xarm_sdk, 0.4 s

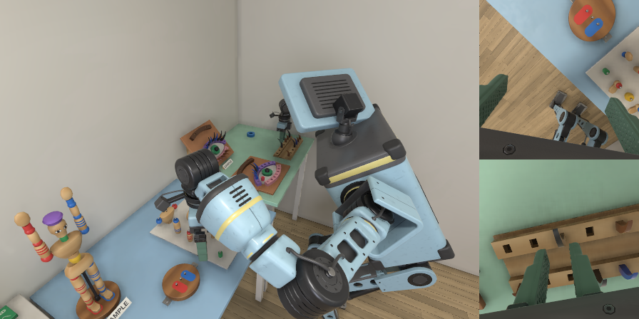R 395 -533 815, 1 0 -100, -21 -98 0, 24. L 500 427 998, 1 0 -100, 34 -94 0, 110. Base. Camera 299 818 1492, 22 -82 -53, -97 -26 -1
right.set_servo_cartesian([395.5, -532.8, 814.5, -179.9, -0.3, -12.1])
right.set_gripper_position(186)
left.set_servo_cartesian([500.4, 426.8, 997.7, 179.8, -0.8, 19.9])
left.set_gripper_position(850)
base.move(0.0, 0.0, 0.0)

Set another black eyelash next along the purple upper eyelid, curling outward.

right.set_servo_cartesian([394.6, -536.3, 775.8, -180.2, -0.1, -12.3])
left.set_servo_cartesian([500.4, 427.2, 997.4, 179.9, -0.8, 19.9])
base.move(0.1, -0.1, 0.0)
